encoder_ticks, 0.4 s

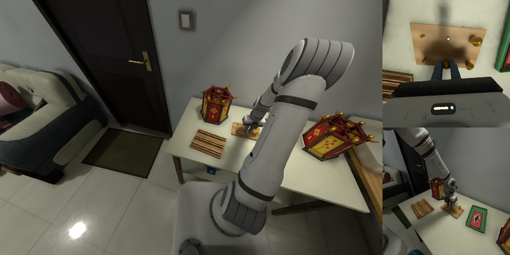R joints 22 33 115 0 32 -18, 505 -183 51, 1 0 -100, -9 -100 0, 17. Torso joints 462. Base. Camera -1 154 706, 62 3 -79, 5 -100 0
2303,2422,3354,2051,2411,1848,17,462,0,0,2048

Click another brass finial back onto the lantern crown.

2275,2350,3314,2050,2523,1872,0,462,0,0,2048
